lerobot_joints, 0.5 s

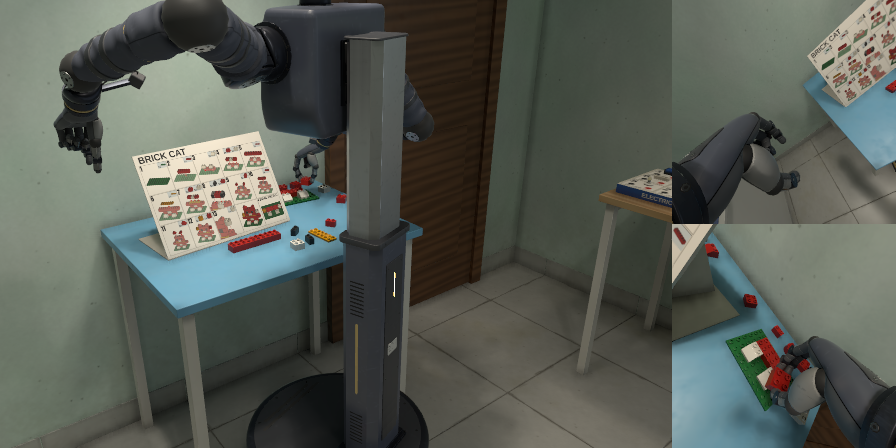R joints -21 35 10 103 41 -49 -6, 404 -410 78, 0 0 -100, 100 7 0, 27, tips 16 25 124, 23 67 125, 6 67 125, -10 42 56, -22 42 51. L joints 62 129 -77 131 114 -37 -28, 291 449 373, 0 0 -100, -94 34 0, 31, tips 15 -15 124, 15 -78 125, 6 -43 74, -10 -40 66, -21 -40 59. Torso joints 830. Base. Camera -778 1125 722, 52 -76 -39, -82 -57 -1
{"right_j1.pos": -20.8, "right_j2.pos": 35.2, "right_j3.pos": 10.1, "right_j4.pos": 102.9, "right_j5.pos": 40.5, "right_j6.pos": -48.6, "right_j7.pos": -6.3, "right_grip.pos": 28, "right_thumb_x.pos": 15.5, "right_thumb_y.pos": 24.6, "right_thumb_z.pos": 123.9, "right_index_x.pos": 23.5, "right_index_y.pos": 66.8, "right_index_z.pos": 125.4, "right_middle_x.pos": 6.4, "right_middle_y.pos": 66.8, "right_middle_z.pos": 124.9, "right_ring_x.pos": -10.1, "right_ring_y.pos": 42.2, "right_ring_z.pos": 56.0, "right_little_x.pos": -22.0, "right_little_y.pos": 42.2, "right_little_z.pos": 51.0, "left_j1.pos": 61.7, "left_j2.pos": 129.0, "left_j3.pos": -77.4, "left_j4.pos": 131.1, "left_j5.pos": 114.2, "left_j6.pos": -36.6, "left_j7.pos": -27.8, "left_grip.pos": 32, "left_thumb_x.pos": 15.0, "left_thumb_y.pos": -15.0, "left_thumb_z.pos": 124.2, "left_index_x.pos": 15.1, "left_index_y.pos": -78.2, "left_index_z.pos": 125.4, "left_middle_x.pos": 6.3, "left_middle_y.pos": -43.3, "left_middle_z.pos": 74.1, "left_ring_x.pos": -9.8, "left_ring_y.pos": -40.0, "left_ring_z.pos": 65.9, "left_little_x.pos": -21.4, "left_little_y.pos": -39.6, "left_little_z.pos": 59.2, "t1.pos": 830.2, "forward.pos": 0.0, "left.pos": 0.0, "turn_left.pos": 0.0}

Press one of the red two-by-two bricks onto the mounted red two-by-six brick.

{"right_j1.pos": -12.5, "right_j2.pos": 23.1, "right_j3.pos": 12.5, "right_j4.pos": 102.3, "right_j5.pos": 17.2, "right_j6.pos": -57.3, "right_j7.pos": 13.1, "right_grip.pos": 13, "right_thumb_x.pos": 16.2, "right_thumb_y.pos": 35.1, "right_thumb_z.pos": 121.6, "right_index_x.pos": 22.8, "right_index_y.pos": 61.0, "right_index_z.pos": 124.2, "right_middle_x.pos": 6.2, "right_middle_y.pos": 61.2, "right_middle_z.pos": 123.1, "right_ring_x.pos": -10.6, "right_ring_y.pos": 41.7, "right_ring_z.pos": 56.6, "right_little_x.pos": -21.3, "right_little_y.pos": 41.4, "right_little_z.pos": 51.5, "left_j1.pos": 61.7, "left_j2.pos": 129.0, "left_j3.pos": -77.4, "left_j4.pos": 131.0, "left_j5.pos": 114.2, "left_j6.pos": -36.6, "left_j7.pos": -27.8, "left_grip.pos": 32, "left_thumb_x.pos": 15.0, "left_thumb_y.pos": -15.1, "left_thumb_z.pos": 124.2, "left_index_x.pos": 15.2, "left_index_y.pos": -77.7, "left_index_z.pos": 125.4, "left_middle_x.pos": 6.3, "left_middle_y.pos": -43.3, "left_middle_z.pos": 74.2, "left_ring_x.pos": -9.9, "left_ring_y.pos": -39.9, "left_ring_z.pos": 65.5, "left_little_x.pos": -21.2, "left_little_y.pos": -39.6, "left_little_z.pos": 59.3, "t1.pos": 830.2, "forward.pos": -0.1, "left.pos": 0.0, "turn_left.pos": 0.0}
